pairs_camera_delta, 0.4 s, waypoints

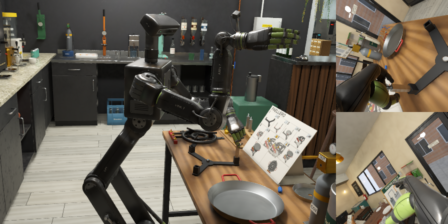R 417 -254 1163, 98 15 11, 12 -6 -99, 96, tips 15 -12 123, 21 106 124, 4 106 125, -13 107 122, -28 104 102. L 351 162 1688, 34 91 22, -1 -24 97, 18, tips 16 -23 124, 15 -69 125, 7 -44 67, -10 -41 59, -22 -40 54. Base. Camera 734, 5 -96 -28

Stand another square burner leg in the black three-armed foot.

R: position x=+0 y=+0 z=+0 | L: position x=-11 y=-72 z=-19 grip=-1 thumb thumb_x=-1 thumb_y=+0 thumb_z=+0 index index_x=+0 index_y=+0 index_z=+1 middle middle_x=+0 middle_y=+0 middle_z=+7 ring ring_x=+0 ring_y=+1 ring_z=+6 little little_x=+1 little_y=+2 little_z=+6 | base forward=+0 left=+0 turn_left=+0.0
